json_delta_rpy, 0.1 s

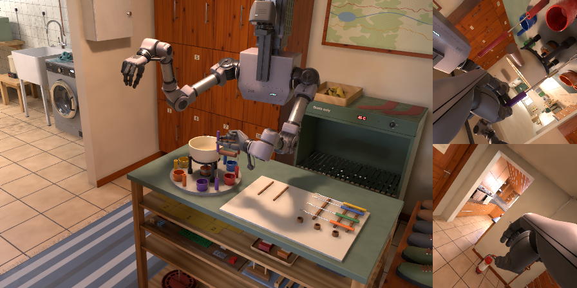R 644 -406 500, 46 -2 -89, 89 9 45, 30, tips 15 25 125, 22 69 125, 5 70 125, -11 40 66, -27 38 59. L 524 -39 263, 29 -96 -1, 96 29 3, 7, tips 15 -36 124, 21 -59 125, 5 -59 125, -12 -43 56, -28 -41 50. Base. Camera 1909 585 931, -83 -38 -41, -43 90 3

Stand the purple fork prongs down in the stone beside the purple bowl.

{"left": {"position": {"x": -0.1, "y": 0.0, "z": -1.5}, "grip": 0.00}}
